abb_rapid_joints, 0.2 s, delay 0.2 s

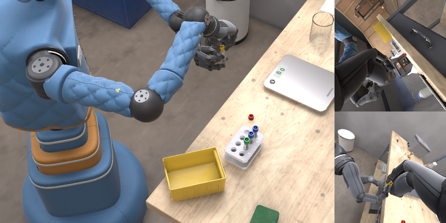R joints 104 41 -83 97 78 -68 30, 601 -149 141, 0 0 -100, 88 48 0, 6, tips 17 36 123, 24 56 124, 6 60 123, -14 43 56. L joints 73 15 -82 85 29 2 -53, 608 -149 80, 85 -53 0, 53 85 1, 0, tips 20 -39 121, 25 -63 123, 6 -37 103, -14 -63 119. Torso joints 306. Camera 314 -1375 1409, 5 62 -78, 98 -17 -7
T_ROB_R: MoveAbsJ [103.6,41.3,-83.0,97.2,78.1,-67.7,30.2], vmax, fine, tool0;
T_ROB_R: g_MoveTo 5.7;
T_ROB_R: Set_thumb [16.6,35.6,123.2];
T_ROB_R: Set_index [24.3,56.1,123.8];
T_ROB_R: Set_middle [5.6,59.5,123.4];
T_ROB_R: Set_ring [-13.5,42.5,56.1];
T_ROB_L: MoveAbsJ [72.8,15.5,-82.4,84.8,28.6,2.0,-52.7], vmax, fine, tool0;
T_ROB_L: g_MoveTo 0.0;
T_ROB_L: Set_thumb [20.1,-38.6,121.2];
T_ROB_L: Set_index [25.0,-62.7,122.9];
T_ROB_L: Set_middle [5.6,-37.5,103.1];
T_ROB_L: Set_ring [-14.0,-62.8,119.2];
Set_torso [305.6];

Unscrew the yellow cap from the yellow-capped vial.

T_ROB_R: MoveAbsJ [103.7,41.4,-83.0,97.2,78.1,-67.8,30.2], vmax, fine, tool0;
T_ROB_R: g_MoveTo 0.0;
T_ROB_R: Set_thumb [19.6,64.0,110.5];
T_ROB_R: Set_index [23.2,45.0,119.6];
T_ROB_R: Set_middle [5.6,40.1,112.4];
T_ROB_R: Set_ring [-13.4,42.4,56.3];
T_ROB_L: MoveAbsJ [72.9,15.3,-82.5,84.0,28.8,2.5,-52.5], vmax, fine, tool0;
T_ROB_L: Set_thumb [23.3,-61.6,109.7];
T_ROB_L: Set_index [24.0,-47.6,117.0];
T_ROB_L: Set_middle [5.6,-37.4,103.7];
T_ROB_L: Set_ring [-13.1,-51.8,114.6];
